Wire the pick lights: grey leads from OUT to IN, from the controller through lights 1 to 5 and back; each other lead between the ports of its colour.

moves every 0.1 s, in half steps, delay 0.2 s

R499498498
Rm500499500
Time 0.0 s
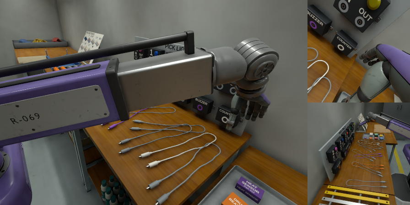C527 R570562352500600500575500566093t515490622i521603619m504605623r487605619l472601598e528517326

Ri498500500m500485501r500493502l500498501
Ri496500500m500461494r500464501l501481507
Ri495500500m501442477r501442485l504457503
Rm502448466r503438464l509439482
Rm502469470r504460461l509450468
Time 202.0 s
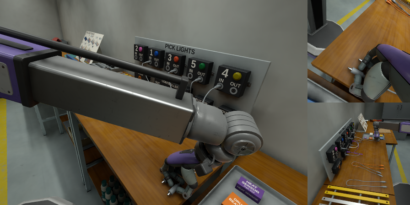C527 R521595315496596474433517573001t518533604i519560603m506536586r491532578l482532570e520539313

Rt500505500i500497501
hold
R501516497t500504500i500497500
Rt500504498i500497499m500501501r500499499
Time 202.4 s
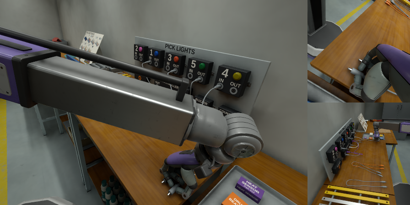C527 R521596315495597475433515573000t518535604i519557603m506535585r491532579l482532570e520539313

Rm500500499r500499497l501500499
Rt501504497m500500498r500499496l501500498
Ri501496498m500500497r500499496l501500497
Rt501505496r500499496
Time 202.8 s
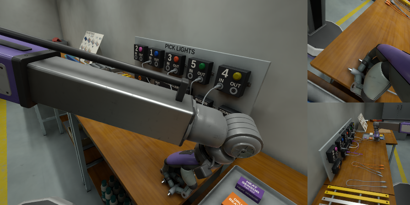C527 R521596315496597476433515573000t518536605i519557603m506535585r491531577l482532570e520539313

hold
Rt500506495i501495497m500499498r500499497l501500499
hold
Rt500508494i501493496m500499497l501500499
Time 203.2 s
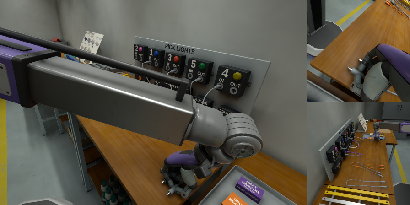C527 R521596315496597476433515573000t518536605i520557603m506535583r492530574l482532567e520539313

hold
hold
Rt500510493i501492495r500500497l501500499
hold
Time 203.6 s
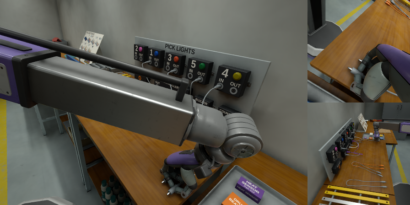C527 R521596315496597475433515573000t518536605i519556603m506534581r492530573l482531565e520539313

R501506497t501511492i502491494m500500498
R501488497
R501472497498510497500t500512491i502490494r500500498l501500500
R498458501502524496500t500513491m500500499l501500499
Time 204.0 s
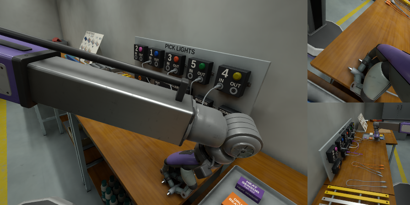C527 R521595315496597475433516573000t519536605i519556602m506534579r492530571l483531564e520539313

R498458504506540494500t500513490i502489493m500499497r500500496l501500498
R500464507509552489500t500512491m500499496r500499496l501500497
R505472511512558485500t501513490m500499496r500499496l501500496
R509476520510562483500m500499496r500499496
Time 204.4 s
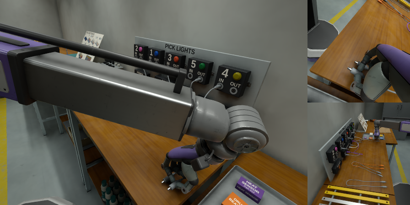C527 R521589315494597478448516584000t518536605i520556602m506533577r492530569l483531562e516532308

R512478525507564486500t501516488i503487491m500499496r500500496l501500497
R516476530504564488500l501500499
R521476534503566491500t501517487i503486491m500500499
R523476538503566493500t501518486i503486490m500500501r499501499l501500501
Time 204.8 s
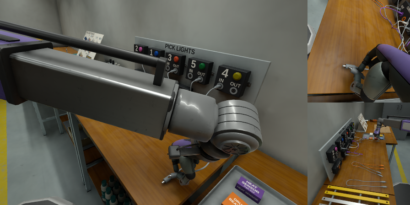C527 R523584319496599485488514598000t519536605i519556602m507532572r492529565l483531558e507527305

R525476541503566498500r499501500l501500502
R526476543503566501500t501519485i503485489m500500502
R528476541503566501500t501520484
R528476541502566503500i503484488
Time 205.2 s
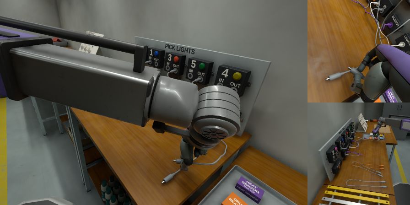C527 R528580326493599489531513594000t519536606i520556602m507532572r492529565l483531558e501524310

R528474541505566504500t502521483
R528472541505566504500
R527470540508566504500t502522482i504483487
R525470541508564504500
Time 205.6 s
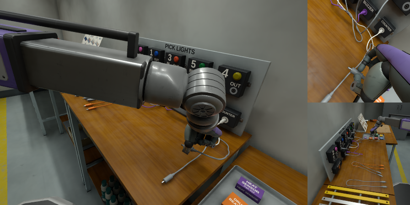C527 R533575334486599496568512572000t519536606i520556602m507532573r492530566l483531559e499520319

R527468540511564505500t502523480i504482486m500500499r500500498
R528466541511564505500
R528464541512564504500t502524479l501500500
R528464541514564503500t502524478i504481485m500500499
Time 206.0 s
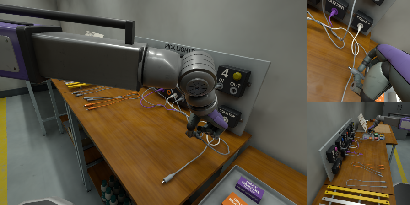C527 R539569343483598508592513538000t519536606i519556602m507532573r492529566l483531559e498515328

R529464543514564500500
R531466542516564499500t503525477i505480484m500500499r499500498
R534466543515564497500
R536466543517564496500t503526475i505480482m500500498l500500499
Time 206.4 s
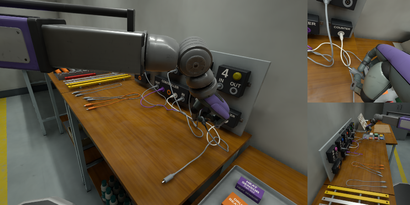C527 R545563351488597523599513498000t519536606i520556602m507532572r492529565l483531558e498511338

R540466545517564496500
R541466547517562493500
R541468547516560492500
R542474544515556490500
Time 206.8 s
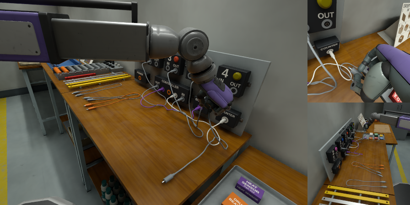C527 R553556360503593536590514458000t519536606i519555602m507532570r492529564l482531557e500507350

R541482542513550491500
R537490538509542492500
R533494531504530495500
R531500528
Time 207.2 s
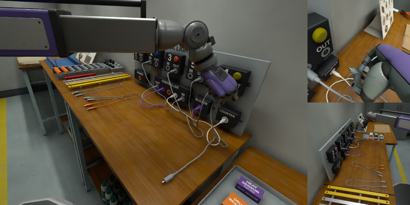C527 R561552369522589540571514431000t519536606i519555602m507532570r492529564l482531557e504506363

R523502520502506499500t502523478i504483487m500500499r500500498l501500499
Rt501519483i503486491m500499498r500499497l501500498
Rt500515486i502490494
Rt500513488i502491495m500500499
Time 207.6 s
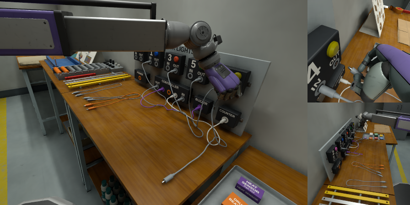C527 R567552374527588539563514424000t519536606i519556602m507532570r492529564l482531556e509506369

Rm500501501l501500501
R499498498
Rt500512489r500501501l501500502
R504498502498498501500
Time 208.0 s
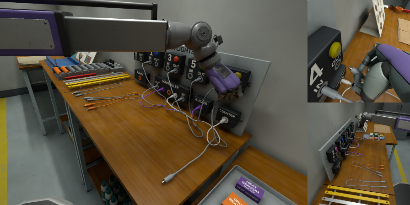C527 R567552374527588539563514424000t519537605i519557604m507532569r492528562l483531555e509506369

R509500510495494503500
R513500513494494506500t500511491i502488492
R507500507
hold
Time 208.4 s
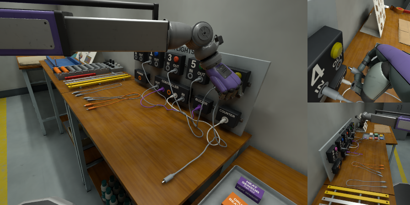C527 R569552375525589538565514425000t518537604i519558604m507532570r492529564l483531556e511506370

hold
hold
hold
Rt502510493i499488491
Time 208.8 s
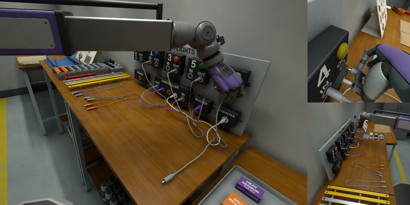C527 R569552376523590537565514425000t517538603i522558604m507533570r492529564l483531556e512506370

Rt502511496i501490494
Rt502513493i501489492
Rt503516491i503486489
Rt504518487i504483485
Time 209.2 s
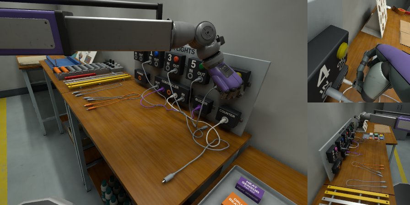C527 R569552376523590537565514425000t517543601i520552601m507533570r492529564l483531556e512506370

Rt505520485i505481483
R501498502502502496500t505522482i505480480
R507498503506504491500t505519486i505483484m500499498r500499497l501500498
R507500503t504515490i504486487l501500497
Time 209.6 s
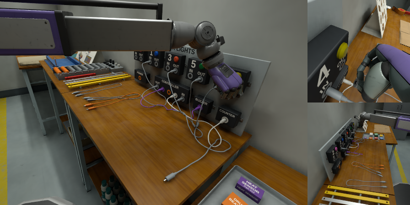C527 R569552376524589537565514425000t516543601i520551602m507533570r492529564l483531556e512506370

Rt503510494i503490491m500499498
R500498500500502500500t502505497i502495494m500499498r499499497l500500498
Rt501500500i501499497m500499498
Rt501496502i501502499m501500500r499500500l500500501
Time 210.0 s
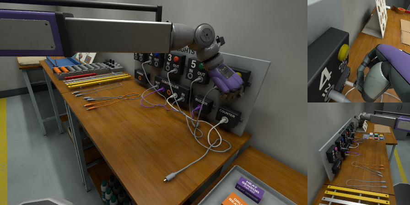C527 R571553376528588539564514424000t516543601i520552602m507531568r493528561l483531553e512507370

Ri501502500m500501502r500501501l500501504
R488490489500498500500t500496502i500503501m500502506r500500502
R472480473500496500500t500493502i499508502m499503511r500501507l501501510
R458480459497482502500t500489501i498512503m499502511r499502512l500501513
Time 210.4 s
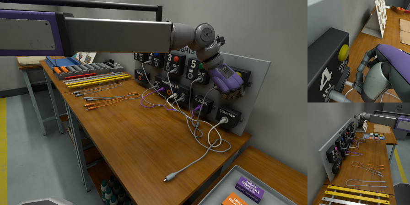C527 R570552376527588539564514424000t517539603i521555601m507532569r492528562l482531555e511507370

R449490450493466504500t501490502i498511503m499502512l500500509
R452512450490450507500t500494500i498506502m500503510
R456532453487442506500r500501503l500501502
R465550463486436505500t500500499m500501503r500501503l501501502
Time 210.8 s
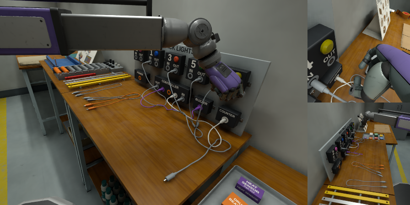C527 R561551367518590540577513437007t517529605i519567605m506535583r491530574l482531566e504505359

R471558471484436506500t500501500m500501501r500501503l501501502
R477562477485436503500r500501503l500501502
R481566479484436501500l500501502
R482566481484438498500l500500503
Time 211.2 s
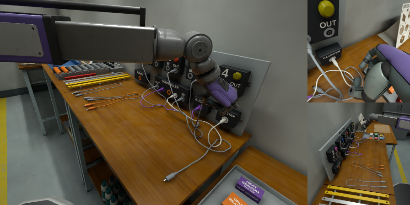C527 R555562361499594534596511473008t517529604i518567605m507536586r491531577l482532568e503512347

R483566482484442498500
R483562485489450498500l500500501
R485556486492458498500
R487546487494472499500
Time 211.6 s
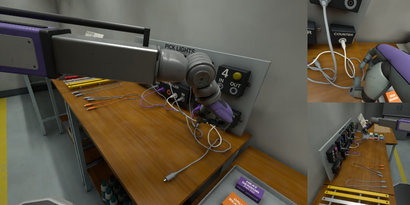C527 R552575358489597523599509510008t517529604i518567605m507537586r492531579l482532570e505523339

R488540489
R490528492
hold
hold
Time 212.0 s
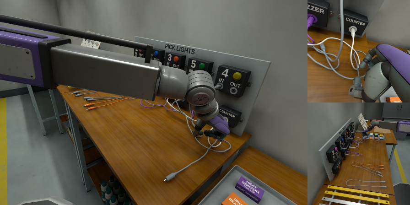C527 R549583355487597519597509522007t517529604i518567605m507537586r492531579l482532570e505529336

hold
hold
R496514512495500496500
R493532526490500492500t500503500i500497500
R489548534485498488500t501505498i501496498m500499499r500499498l501500500
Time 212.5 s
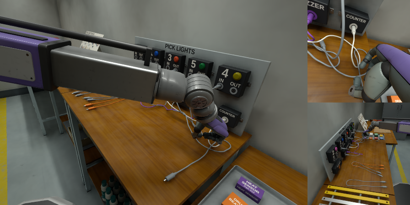C527 R549584355488598518597508522007t517529604i518567605m507537586r492531579l482532570e504530337

R491550530487498487500t501501500i499500500m500500501r500500499l500500501
R495548521t500500499i500500499
R496538512495500496500t500506498i501493497m500499498r500499497l501500498
R498522504t500499500i500500501m499500500r499500500l500500501
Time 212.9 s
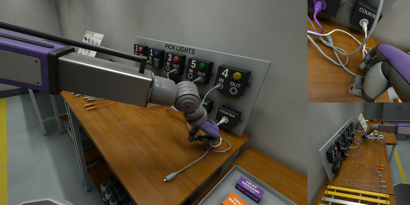C527 R548594361494599510597503522004t518532604i518565604m507536587r492531578l482532570e500539345

Rt500502501i500498501l500500501
Rt500501502i500497501m500501501r500500501
hold
Rt500503500i501496500
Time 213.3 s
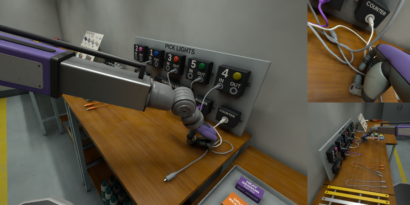C527 R548597361495599509597503522000t518534604i519561604m506536586r491531578l481532571e500541346

Rt500504500i501496499
Ri501496499
Rt500503500i500496499
Rt500503500i500496499
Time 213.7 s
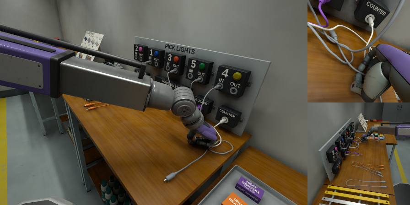C527 R548597361495599509597503522000t518538604i520556603m506537586r491531579l481532571e500541346

Ri501496499
Rt500503500i501495498
Rt501507495i502492494m500499499r500500498l501500499
Rt502517488i503483486m500498496r500499496l502500497
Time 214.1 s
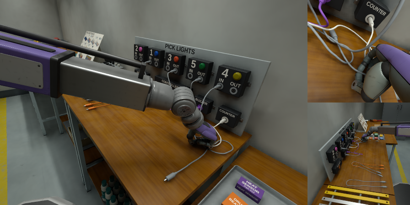C527 R548597361495599509597503522000t518539604i520555604m506537586r491531579l481532571e500541346

Rt504525479i506477477l502499496
Rm500498496r500499496l502499496
Rm500498496r500499496l502499496
Rm500498496r500499496l501499496
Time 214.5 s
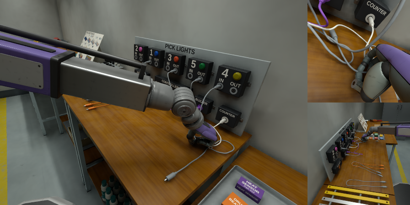C527 R548597361495599509597503522000t519541602i520553602m507535583r492530575l483531567e500541346

Rm500499496r500499496l501499496
Rm500499496r500499496l501499496
R498498497m500499496r500499496l501500497
R491498490m500499496r500499496
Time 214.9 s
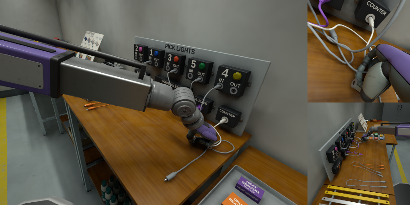C527 R548597361495599509597503522000t519541602i520553602m507533578r492529571l484530562e500541346

R480498482m500499496r500499496l500501498
R473498475m500500496r500499496
R474498472r500500496l500501499
R474500472m500500497l500501499
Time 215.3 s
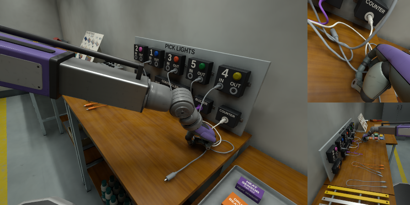C527 R545597359495599509597503522000t519541602i520553602m507532573r492528567l483530558e497541343

R475500474m500500498
R475498474r500501497
R475498474
R469498480
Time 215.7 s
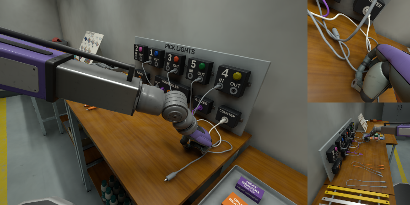C527 R541597353495599509597503522000t519541602i520553602m507532570r492528565l483531557e492541339

R463498484
R459498486
R458498487
R459498489
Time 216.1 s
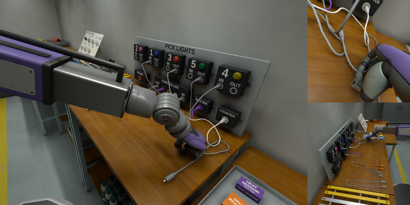C527 R534597350495599509597503522000t519541602i520553602m507532570r492529564l483531557e486541336

R459498489
R459500486
R461500488
R460500491
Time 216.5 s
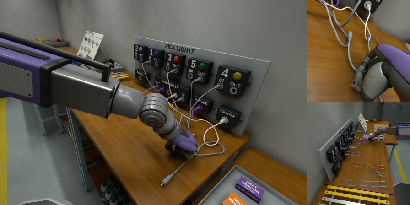C527 R526597347495599509597503522000t519541602i520553602m507532570r492529564l483531557e478540334

R461498495
R462498497
R463498499t503524481
R463500499
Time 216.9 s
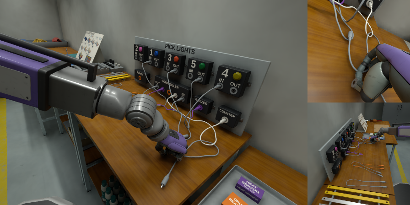C527 R519597346495599509597503522000t519541602i520553602m507532570r492529564l483531557e471540333

R461500500
R461500500t503524480
R464498500t503523481i506479479
R477496498t501517488i504485487m500500503r499500502l501500503
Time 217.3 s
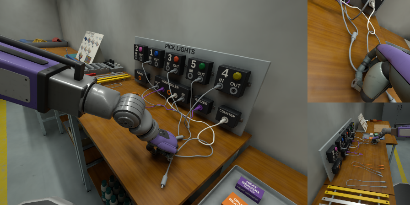C527 R512597346495599509597503522000t519541602i520553602m507532570r492529564l483531557e464540333

R490494499t500503498i501499497m500501506r499501507l500500505
R499492498t498491501i498511502m500503513r499502512l499501512
R500488500t498489501i498513503m500502509l500500507
R503476501t500487503i497513504m499503509r500502507l500500504
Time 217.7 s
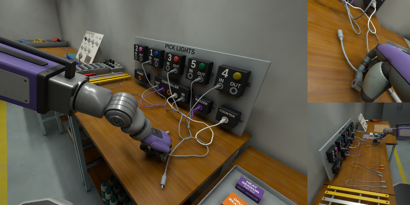C527 R509596346495599509597503522000t518540602i520555602m507533577r492530571l483531562e461539333

R507462500501504502500t500493502i499506502m499501505l500501502
R513460498504518502500t501498501i500501500m500501503l500501505
R515470497507536503500m500501502
R517478496508550504500t500501499i500498499
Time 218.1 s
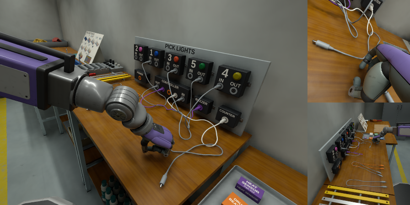C527 R510590346494599510598504518008t517529605i518567606m506535585r491531578l482532568e462534333

R517478496508558504500i500499500
R517480496508560502500
R517482496508556502500
R518484498507548500500
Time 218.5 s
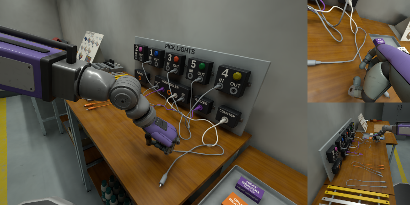C527 R513586345496598517598507483006t518530604i518566605m506536586r492532579l482532570e463531338

R518484498507538500500
R522484497504522499500
R525484495
R519488497500502500500
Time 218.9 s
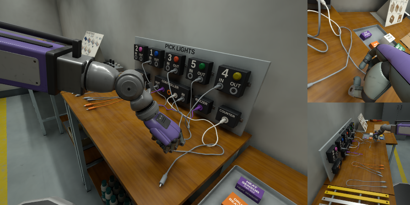C527 R517583345501598522591508458006t518530604i518566605m506536586r492532579l482532570e465529341

hold
hold
hold
R493502519
R487502535500496500500
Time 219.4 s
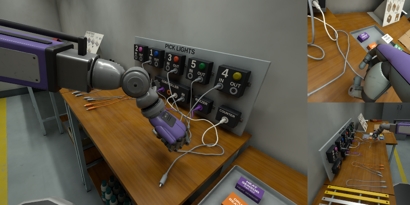C527 R520582344501598522590508457006t518530604i518566605m506536586r492532579l482532570e468528341

R485502542500482500500
R490500531502466499500
R493500526504452499500
R494500523504444499500
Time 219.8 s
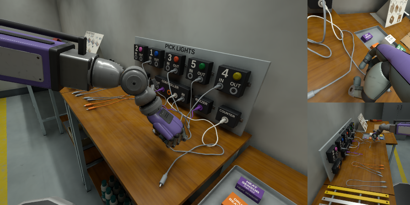C527 R518583350500598522593508464006t518530604i518566605m506536586r492532579l482532570e466528344

R492502524504440499500
R492502524504440499500
R494500523504440499500
R493500522504442502500
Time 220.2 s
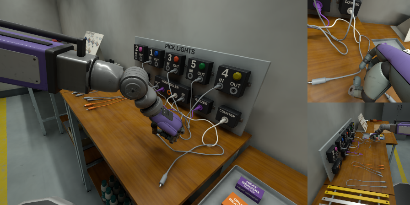C527 R516583355492597523600508500006t518530604i518566605m506536586r492532579l482532570e468529339

R493500522504446502500
R493500522504452502500
R493500522503460501500
R493500522503468501500
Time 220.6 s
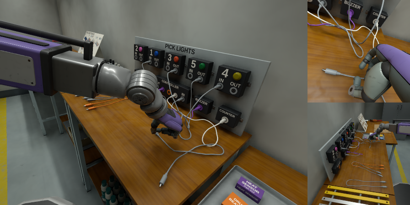C527 R515583360483597520593509536006t518530604i518566605m506536586r492532579l482532570e474529336

R491502526501482502500
R491502526
R493500519
R497498509
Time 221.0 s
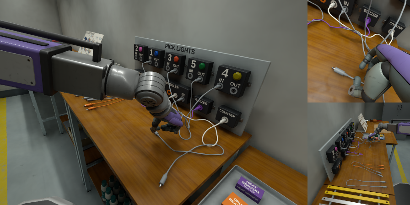C527 R513584364479596517585509553006t518530604i518566605m506536586r492532579l482532570e477530338

hold
hold
hold
R492512510t500503500i500497499
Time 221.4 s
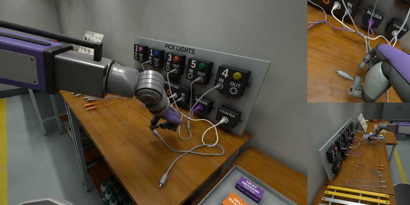C527 R513584366479596517585509552006t518530604i518566605m506536586r492532579l482532570e476530339

R486526519t500504499i500495498r500499498l500501500
R482540527502502499500t500501500i500499499r500500499l500500501
R485544524t500500499i500498500
R488542518500502500500t500506498i501493497m500499497r500499497l500499498
R494536509t500500501i500500501m500500501r500499500l500500501
